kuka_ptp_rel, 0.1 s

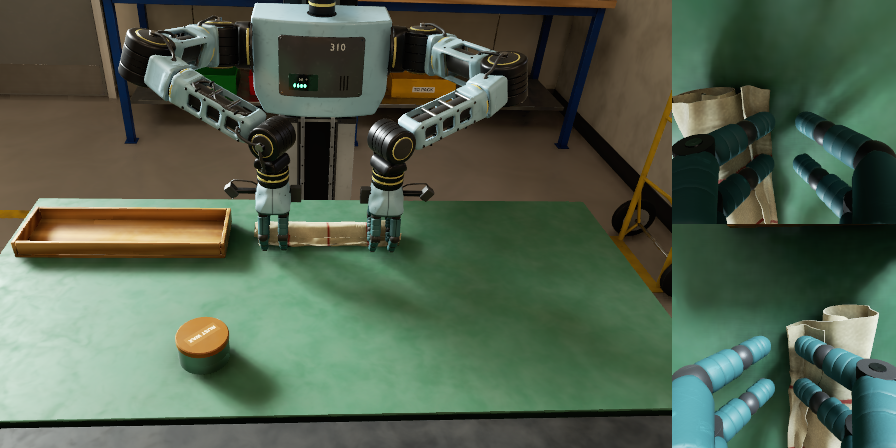R joints 103 28 -113 94 101 -72 -118, 486 -96 23, 0 0 -100, -100 1 0, 16, tips 19 -17 131, 19 16 130, -19 15 130, -19 -15 130. L joints 97 33 -105 95 -85 78 60, 490 118 23, 0 0 -100, 100 0 0, 14, tips 19 16 131, 19 -14 131, -19 -15 130, -19 15 131. Torso joints 654. Base. Camera 1448 -42 706, -83 6 -56, 4 100 4

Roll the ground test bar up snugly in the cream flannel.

R: GRIP(22.4)
R: SET_thumb({thumb_x 0.0, thumb_y 2.5, thumb_z 0.7})
R: SET_index({index_x 0.0, index_y -0.8, index_z 1.0})
R: SET_middle({middle_x 0.0, middle_y -1.7, middle_z 1.2})
R: SET_ring({ring_x 0.0, ring_y 1.6, ring_z 0.9})
L: GRIP(20.5)
L: SET_middle({middle_x 0.0, middle_y 1.7, middle_z 0.2})
L: SET_ring({ring_x 0.0, ring_y -2.2, ring_z 0.3})
